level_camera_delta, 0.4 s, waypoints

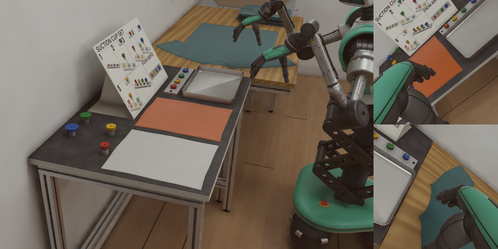R 308 616 1867, 0 100 0, -93 0 37, 96, tips 15 -12 123, 21 106 124, 4 106 125, -13 107 122, -28 104 102. L 325 579 1374, 0 100 0, 93 0 -37, 96, tips 15 12 123, 21 -106 124, 4 -106 125, -13 -107 122, -28 -104 102. Base. Camera 772, 2 50 87, 100 -4 0

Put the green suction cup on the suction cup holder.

R500499499500500500500 L500500499500500500500 B503611536
